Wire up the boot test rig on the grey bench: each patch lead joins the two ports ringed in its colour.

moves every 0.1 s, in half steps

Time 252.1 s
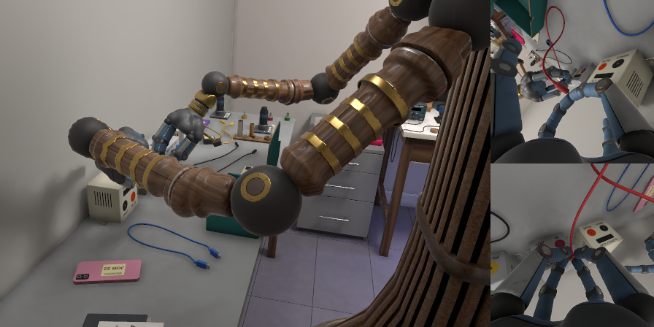C525 R442639550446577467434437459009t500487679i512506679m497515679r485493679e574594619 L436624509517558580488582444000t500506663i622500674m500492663r378500674e511582394

R506522498526484511500m501492496
R507528497534482514500i491497495 Lt500483484i497500501m501527474r503500501
R507530495535480516500i490497494r509504495 Lt500483483i498500501m501527472
R507530495535480516500i489497494m501491495r511504495
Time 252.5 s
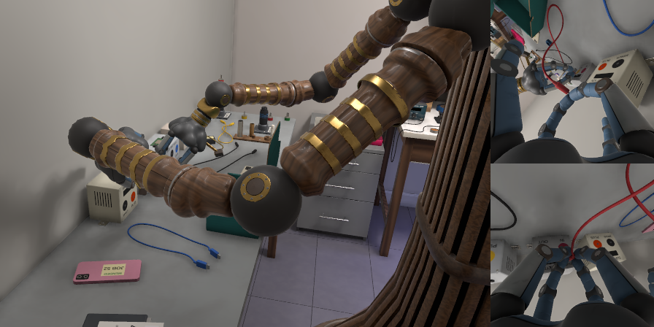C525 R443645549441578478449443436009t500487679i512506679m496515679r485493679e573593619 L436624509517558580488582444000t500506663i619500675m500492663r381500675e511582394

R506530498537480515500t501507497i489497494m501489494r512504494 Lt500482482i498500501m500528471r502500501
R507532495537480515500
R507532495535480516500e487494501 Li497500501r502500501
R507530497534480514500t501507496
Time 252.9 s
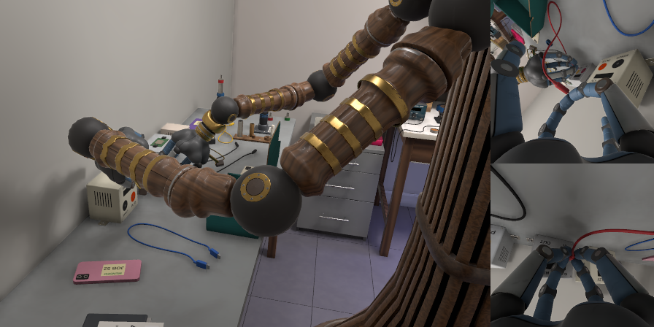C525 R444653549435575490466459415008t500487679i512506678m495515679r485493680e572592620 L436624509517558580488582444000t500506663i617500676m500492663r383500676e511582394

R506522500526484511500t501506496r512504494
R504514498516490508500
R502506499509496505500t501505497i490497495m501491495r510503495
R504502498t501504498i492497496m501493496r508504496
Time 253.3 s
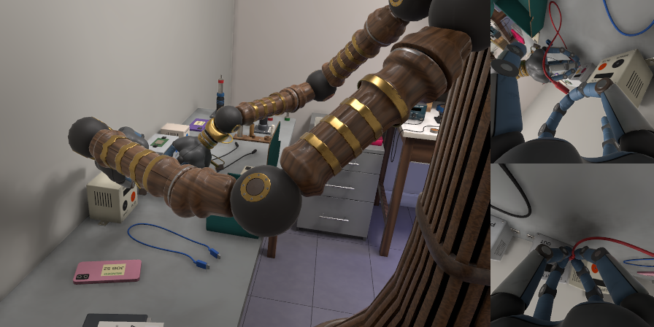C525 R444656549432573494474468409009t500487679i511507678m495515679r485492680e572592620 L436624509517558580488582444000t500506663i616500677m500492663r383500676e511582394

R502500499502500499500t501504498
Rt501504498i492497495
Rt501505497
hold
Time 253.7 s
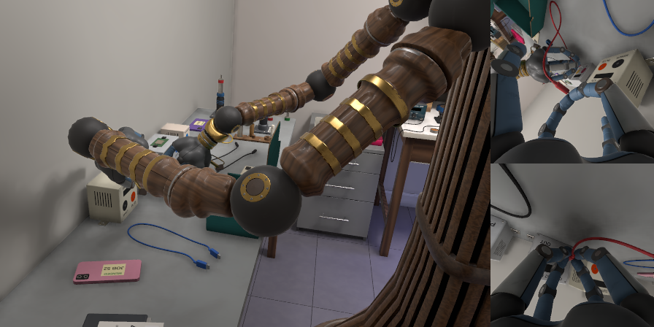C525 R444656549432573494474468409009t500487679i511506678m495515679r485492680e571592620 L436624509517558580488582444000t500506663i616500677m500492663r383500676e511582394

R503498501500502500500
R502498499500506500500
R499498498500512500500t501504498
R496498500499522498500
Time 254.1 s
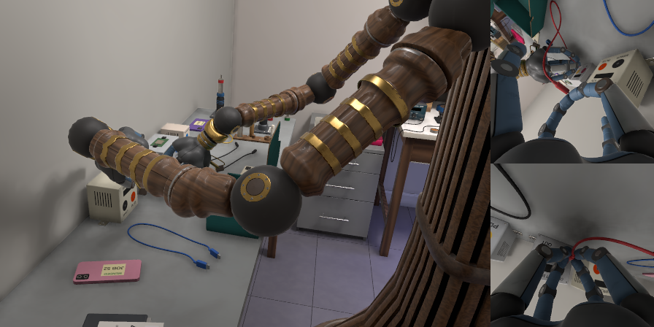C525 R443656549432573499467468411009t500486679i511506678m495515679r485492680e571593618 L436624509517558580488582444000t500506663i616500677m500492663r383500676e511582394

R493498499499526498500
R497498497502522499500t501505497m501492496r509503495
R499496498502514499500t501505498i492497496
R500496500500508500500t501505498m501493496r509504496
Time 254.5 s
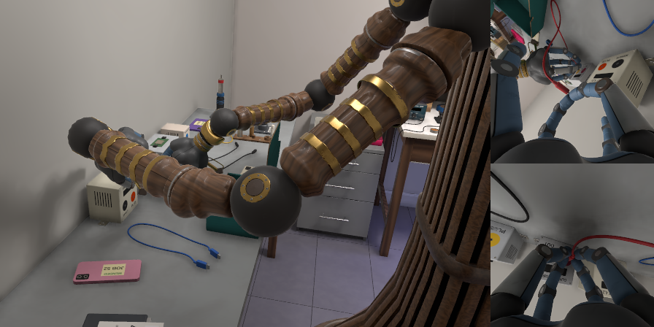C525 R442655549434574508455469416009t500486679i511506678m495515679r485492679e569598611 L436624509517558580488582444000t500506663i616500677m500492663r383500676e511582394

R501498502t501504498 L503498501
Rt501505498
Rt501505497
hold
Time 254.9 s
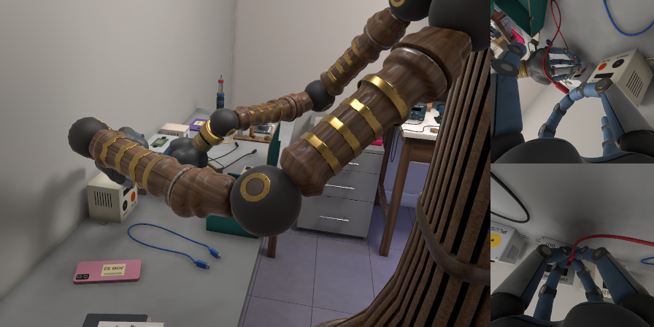C525 R442656549434574509454469417009t500487679i511507678m495515678r485492680e569598610 L436624510517558580488582444000t500506663i616500677m500492663r383500676e511582394

hold
R500498500
R496498502
R494498502
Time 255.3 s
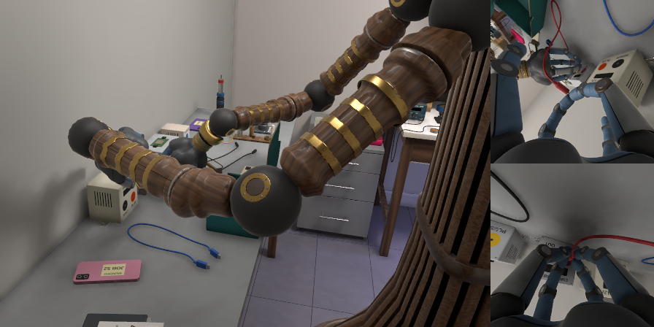C525 R441655550434574509454469417009t500487679i511507678m495515678r485492680e569598610 L436624509517558580488582444000t500506663i616500677m500492663r383500676e511582394

R494498502
R494498500
R494498500
R494498502
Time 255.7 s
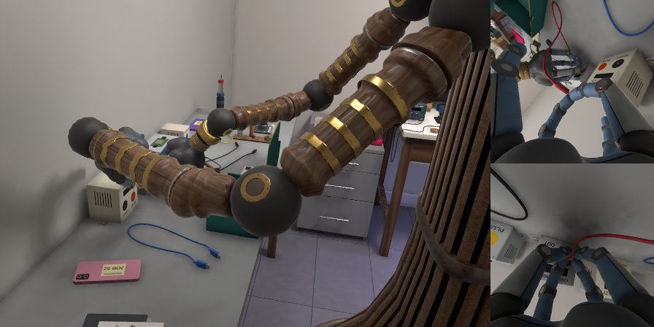C525 R440656550434574509454469417009t500486679i512506678m495515678r485492680e567598609 L436624509517558580488582444000t500506663i616500677m500492663r383500676e511582394

R493498503t501505497i491498495m500492496r510503495
R493498503t501506497i490498494m500491496r511503494
R493498503t501507496i488498493m500491495r512503493
R495500504t501507496i489497494
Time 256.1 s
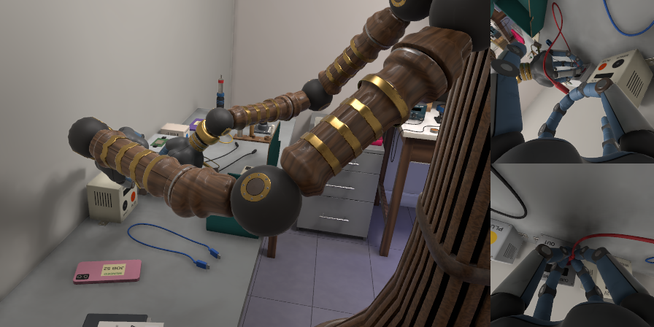C525 R439655550434574508454469417008t500486679i511507678m495514678r486492679e567597609 L436624509517557580488582444000t500506663i616500677m500492663r383500676e511582395

Rt501507496r511504494
R497498503t501507496
Rt501507496
Rt501509495i486497492m501489494r514503492
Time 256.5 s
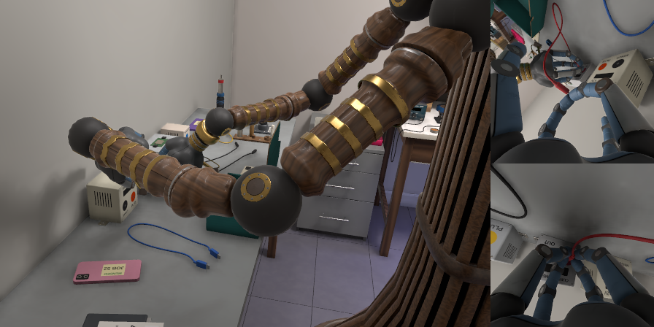C525 R439655550434574508454469417008t500487678i511507678m495514678r486492679e567597609 L436624509517558580488582444000t500506663i616500677m500492663r383500676e511582395

Rt502514492i479497487m501481489r522504487
Rt502517489i474497482m501476485r526504483
R494500502t502517489r527504483
R491500504t502517489i476496483
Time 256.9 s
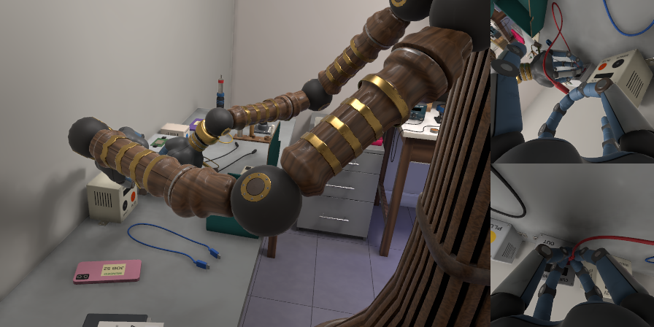C525 R438655549434574508454468417006t500487678i509508676m493513677r486491679e566597609 L436624509517557580488582444000t500506663i616500677m500492663r383500676e511582395

R490500506t502517490i477496484
R486500508t502517490i478495485m504478486
R482500510t502517490
R479500511i478492485m507477485r527510482
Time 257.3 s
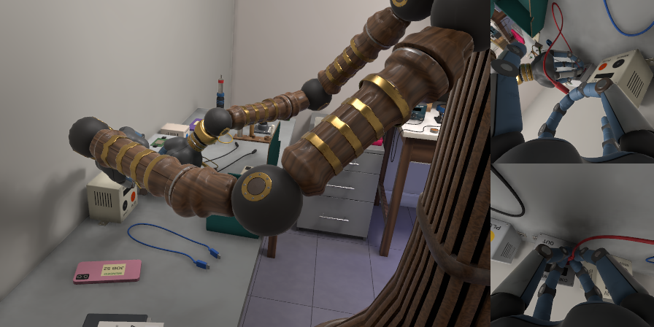C525 R438656549434575508454469417006t500487678i508507676m493512676r487490678e565597609 L436624509517557580488582444000t500506663i616500677m500492663r383500676e510582395

hold
hold
R492500508
R496500506
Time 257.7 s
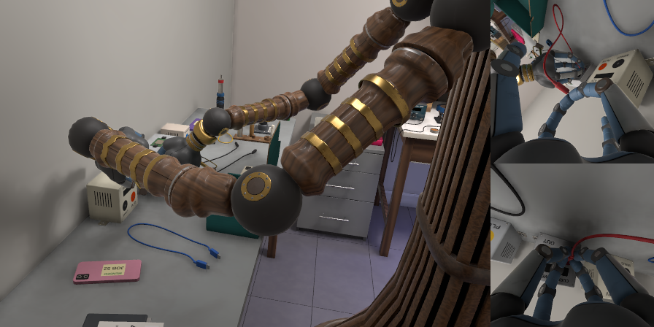C525 R437656550434574508454469417006t500486679i509506676m494512676r486490678e565597609 L436624509517557580488582444000t500506663i616500677m500492663r383500676e510582395

R500498504
R502498504
hold
hold
R502498504t500514492i483496490m504483490r521505488
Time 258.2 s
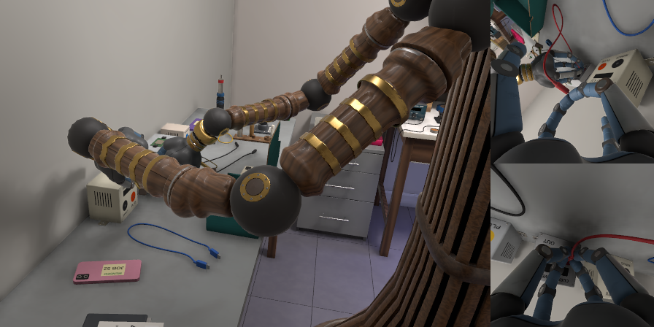C525 R437656550434574508454469417006t500487679i508507676m493512676r486490679e566597609 L436624509517558580488582444000t500506663i616500677m500492663r383500676e510582394

R503498503t500505498i494498497m502494497r507503497
Rt500499500i501500500m500501500r499500500
Rt500499500 Lm501529470r501500501
Rt500498499i502499499m501501499r499500499
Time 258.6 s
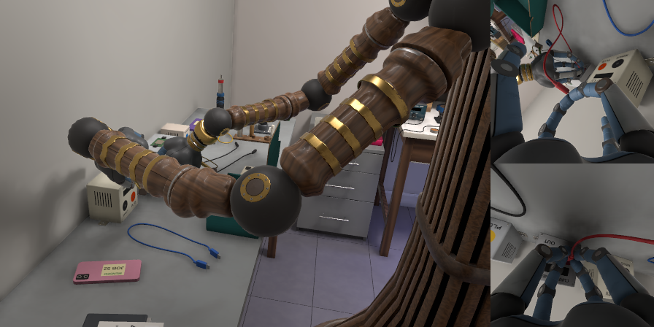C525 R437655550434574508454469417010t500485679i510507677m493514677r484490680e566597609 L436624509517557580488582444000t500506663i616500677m500492663r383500677e511582394

Rt500498499i502499499m500502499r499501499 Lt500483484m501527473
Rt500498499i503499499r498501499 Lt500485486i502500500m501525476r499500499
Rt500498500i502499500m500502500 Lt500486488i504500499m501523479r497500498
Lt500486487i504500498m501523478r496500498
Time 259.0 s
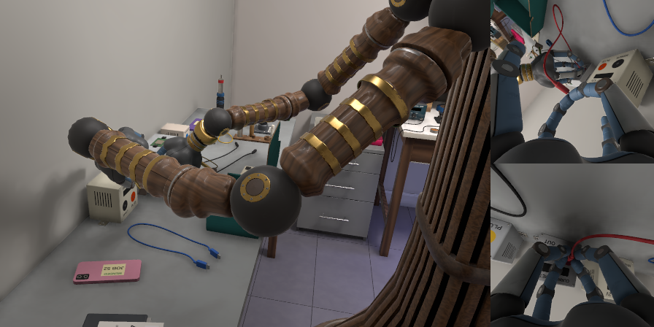C525 R437656550434574509454469417014t500483678i513507676m493516676r483490678e566597609 L436624509517557580488582444000t500506663i618500676m500492663r383500676e511582394

Lt500485487i503500498m501524477r496500498
Rt500496501i505499501m501503501r494502501
R504494500t500494500i509496502m504506501r490505501 Lt500484486m501525476
R510486498i509495502m505506501r489509501 Lt500484485m501526475
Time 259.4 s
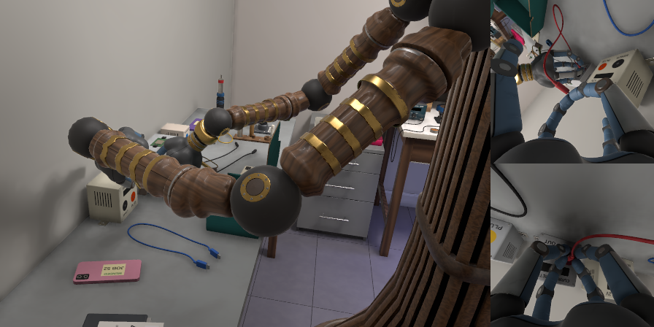C525 R438655550434574509454469417020t500479679i517505677m495519677r482491677e566597609 L436624509517557580488582444000t500506663i621500674m500492663r379500675e511582394

R514472498494504496500t500497500i507496502m505505501r488510502 Li499500501m501526474r501500500
R514458498484512494500i504497501m503503501e494494502 Lt500483484m501527473r501500501
R512440497466526486500r493507502e490496496
R510428498454536478500m501501501r497504502 Lt500482483i498500501m501528471r502500501
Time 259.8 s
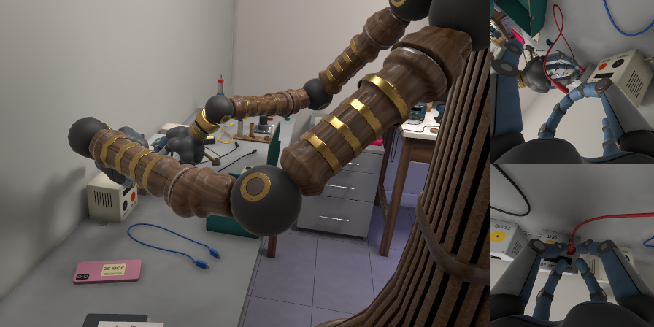C525 R441647550438579505444461427028t500476679i524500678m499524678r471501679e567597610 L436624509517557580488582444000t500506663i620500675m500492663r380500675e511581394

R508436499457532479500r503500501
R506452498469522487500r505497500 Lt500482482i497500501m501529470r503500501
R504474500484512492500r505497499
R504488500494506496500r503498499
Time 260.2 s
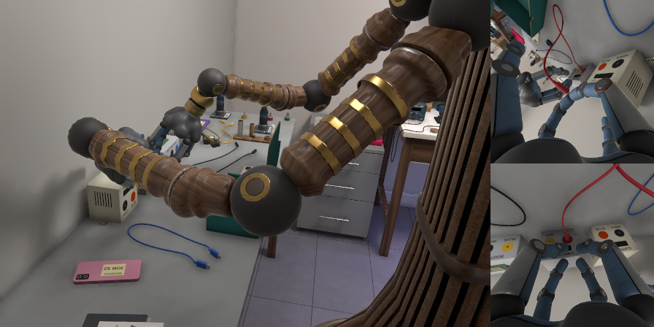C525 R442637549448585495428453449029t500476679i524500678m500524679r474501680e565598607 L436624509517557580488582444000t500506663i617500676m500492663r383500676e511582394

Lt500484485m501526475
Lt500486488i502500499m501523479r499500499
Lt500487488i504500498m501522480r496500498
hold
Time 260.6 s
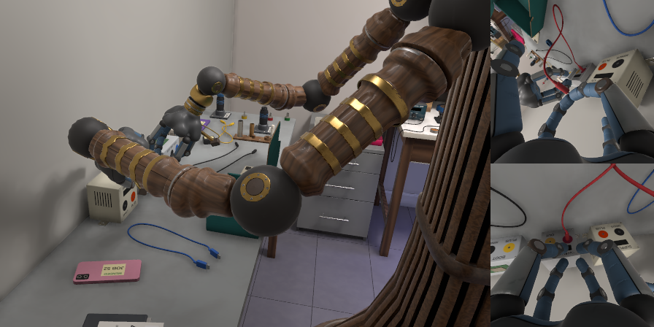C525 R442636549448585496427453451029t500476679i524500678m500524679r475500679e565598607 L436624509517558580488582444000t500506663i619500675m500492663r381500675e511582394

R504498498496498502500 L504498500504498498500t500486487i504500498m501523478r496500498
R508492499485496500500 L509500505517492499500
R514486498473492498500 L515502509532486500500t500485487m501524477e552556505
R523480497460486497500 L522502512543482499500t500485486m501525476e572572507
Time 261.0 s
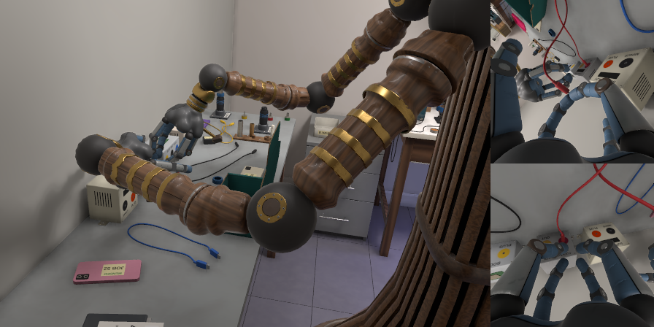C525 R444634548449584481429447454029t500476679i524500678m500524679r475500679e569599608 L437624511511543590492590458000t500506663i622500674m500492663r378500674e517588394

R527476497447482498500 L524502516551480498500i499500500m501526475r501500501e588584524
R527474497443482498500e550526490 L525504518554478499500t500484485i499500501e595588547
R527474497440482497500e541534468 L523506519556476499500i498500501m501527474r502500501e595582562
R528476495438480497500 L522508517553478497500t500483484m501527473r502500501
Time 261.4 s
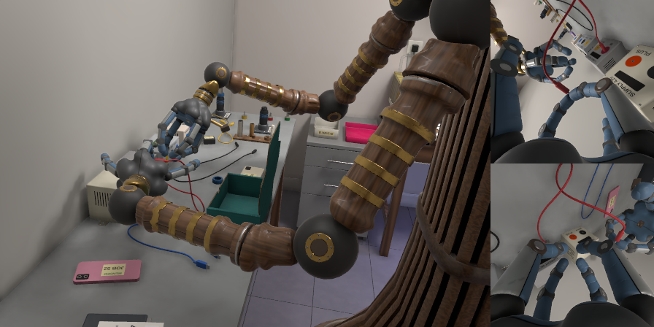C525 R450628546456568441433432472029t500476679i524500678m500524679r475500679e580605606 L442623516495504600498600496000t500506663i620500675m500492663r380500675e538607402

R530474494436480496500 L521506515547480498500i498500501m501528472r502500501
R529472492431478496500 L516504513537484500500t500482483i498500501m501528471r502500501
R530474488432478498500 L509502507520492500500
R525478481439480499500 L504500500506498500500t500481482i497500501m501529469r503500501
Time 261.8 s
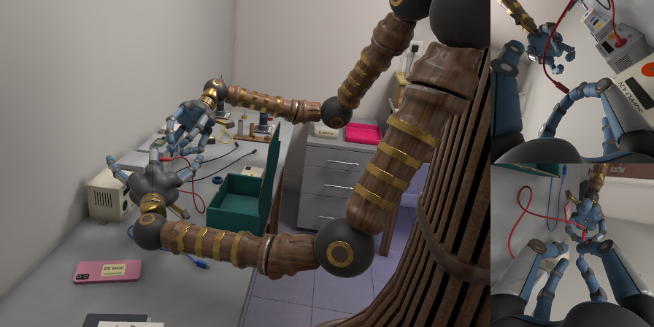C525 R457621543468531410434425498029t500476679i524500678m500524679r475500679e583609600 L444623518486483598497599517000t500506663i618500676m500492663r381500676e550615413

R512488460456486499500
R500498448476492499500
R495504452491496499500e483498490
R494504466e486496497
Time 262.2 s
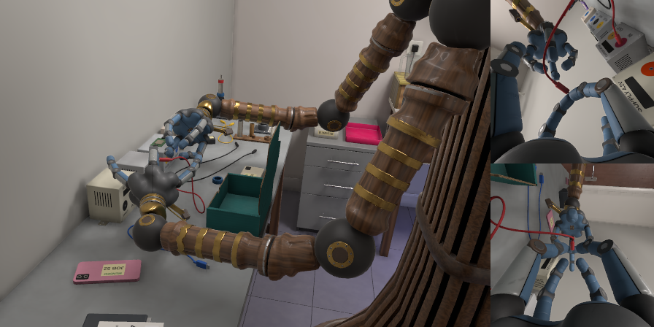C525 R456621533474516405434425506029t500476679i524500678m500524679r475500679e580611595 L444623518486483598498598517000t500506663i616500676m500492663r384500676e550615413

R497502482e491498499
R501500493e496498500
hold
hold
hold
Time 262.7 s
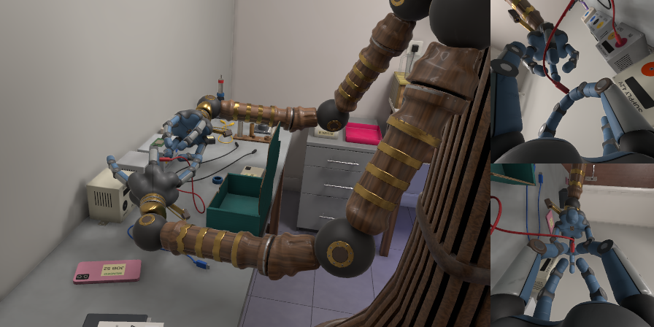C525 R456621531474516405434425506029t500476679i524500678m500524679r475500679e579610595 L444623518486483598498598517000t500506663i616500676m500492663r384500676e550615413

R497500482497506499500
R494504464497512499500
R492506454500510500500
R491504456500508500500
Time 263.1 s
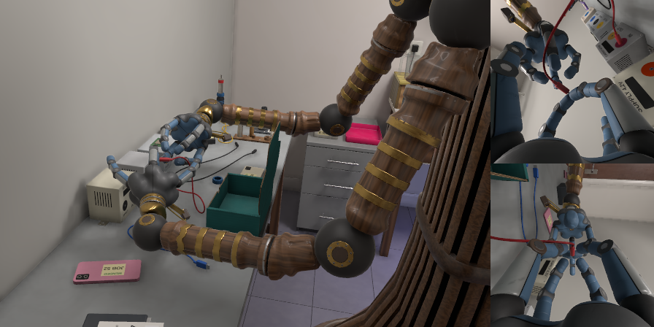C525 R454622525468515406434426511029t500476679i524500678m500524679r475500679e581613590 L444623518486483598498598517000t500506663i616500676m500492663r384500676e550615413

R492504466
R494502476
R498500490
hold
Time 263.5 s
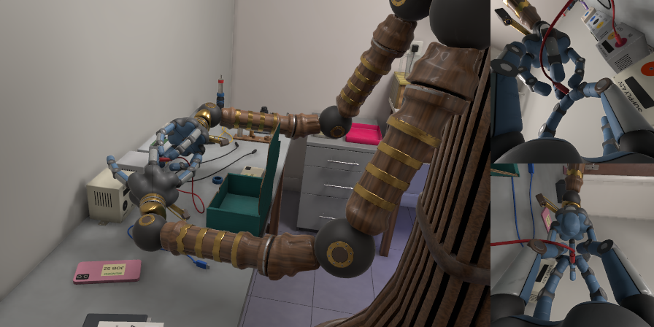C525 R452623520467515407434426512029t500476679i524500678m500524679r475500679e580614588 L444623518486483598498598517000t500506663i616500676m500492663r384500676e550615413

hold
hold
Rt500503500i498500500m500497500r503500500
Rt500505500i496500500m500495500r505500500
Rt500505500m500495500r505500500
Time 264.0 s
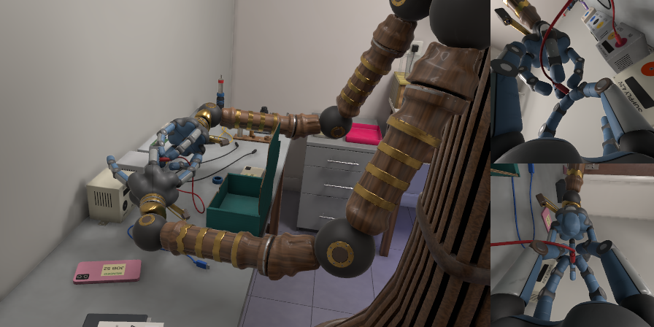C525 R452623520466515407434426512023t500479679i522500679m500521679r478500679e580614588 L444623518486483598498598517000t500506663i616500676m500492663r384500676e550615413

Rt500505500i496500500m500494500r506500500
Rt500505500i495500500m500494500r506500500
Rt500505500m500499500r506500500
Rt500506500i495500500m500500499r501500499
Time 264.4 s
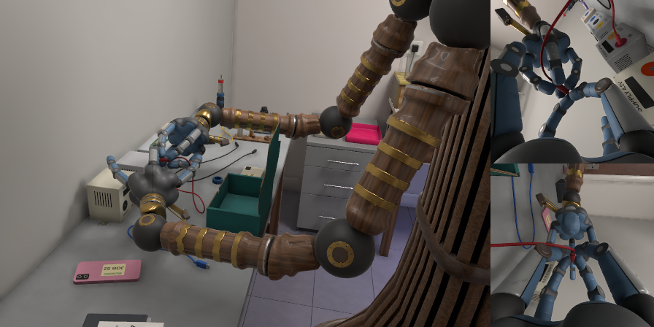C525 R452623520466515407434426512016t500484680i518500679m500519680r482500680e580614588 L444623518486483598498598517000t500506663i616500676m500492663r384500676e550615413

Rt500500499i495500500
Rt500508495i490500494m500486493r513500493
Rt500515491i481499488m500475488r523500488
Ri481499487m500476487r524500487
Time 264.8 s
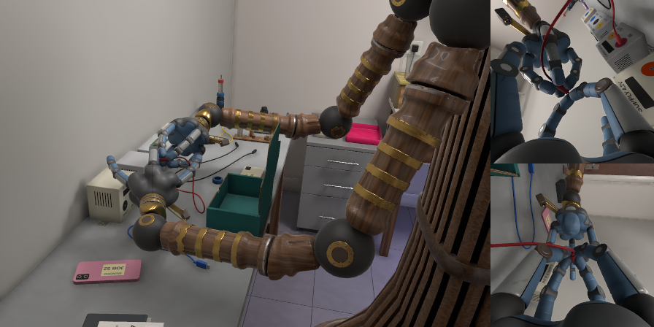C525 R452623520466515407434426512011t500486679i515501678m501517679r485499679e580614588 L444623518486483598498598517000t500506663i616500676m500492663r384500676e550615413

Ri481499489
Rr521501488
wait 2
Lt500490492m500517486
Lt500500501m500501500
Lt500501500m500499500
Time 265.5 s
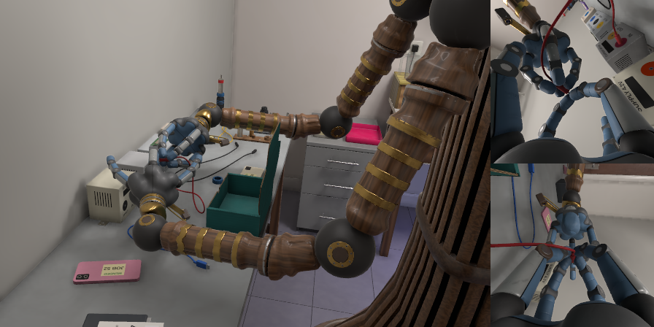C525 R452623520466515407434426512011t500486679i515501678m501517679r485499679e581614588 L444623517486483598498598517000t500507664i616500676m500492664r384500676e550615413

Rt500515491i480499487m499477486r522501486 Lt500502500m500498500
Rt500517490i477499485m499474484r525501484 Lt500503499m500497499
Rt500514492i481499489m499478488r521501488 Lt500504500i502500499m500496500r498500499
Lt500509500i513500493m500491500r487500493
